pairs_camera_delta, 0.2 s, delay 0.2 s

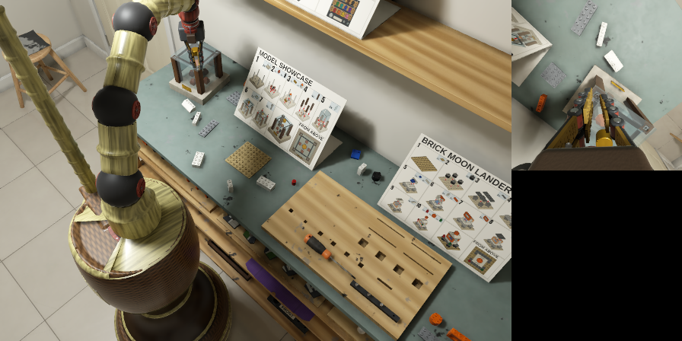R -234 -429 1685, 2 58 81, -100 5 -2, 15. Base. Camera 1298, -1 -59 -81

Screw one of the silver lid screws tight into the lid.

position x=-6 y=+2 z=-1 rotation rx=-0.7 ry=-32.0 rz=-44.7 grip=-15 | base forward=+0 left=+0 turn_left=+0.0
